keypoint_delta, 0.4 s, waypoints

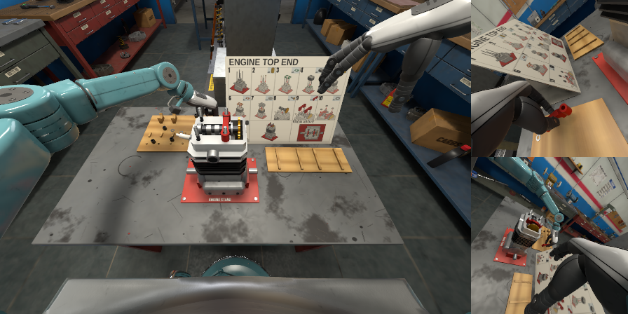R 217 165 250, 0 100 0, -86 0 50, 96, tips 16 -12 123, 21 105 124, 4 106 126. L -101 428 465, 0 100 0, -91 0 -41, 0, tips 15 -37 124, 16 -59 125, 7 -45 63. Base. Head 0 55. Camera 494, 0 82 57, 100 0 0

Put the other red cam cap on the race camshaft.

R500500500495501502503499497t500500501i500501500m500500500 L505420458500499502501499499t502488496i501512496m500500499 B500500500 E499500
